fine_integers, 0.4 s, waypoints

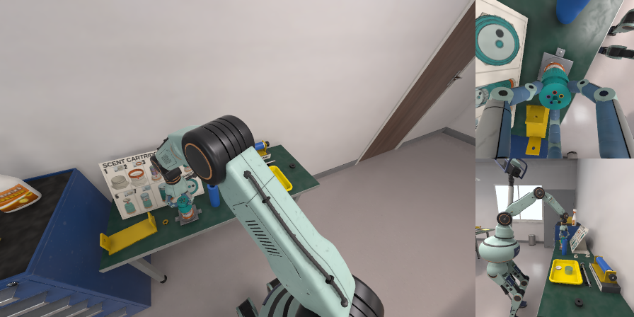R 521 200 140, 0 0 -100, -95 33 0, 45, tips 0 -29 145, 26 15 146, -27 15 146. Base. Camera 46 170 776, 64 -35 -68, -48 -88 0
52099,19976,13954,18214,-25549,1,4450,0,-2945,14542,2619,1545,14578,-2686,1525,14573,0,0,0

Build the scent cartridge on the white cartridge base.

52113,19985,11168,18225,-25561,11,2956,0,-975,13733,-51,196,13278,-104,90,13249,-16,6,0
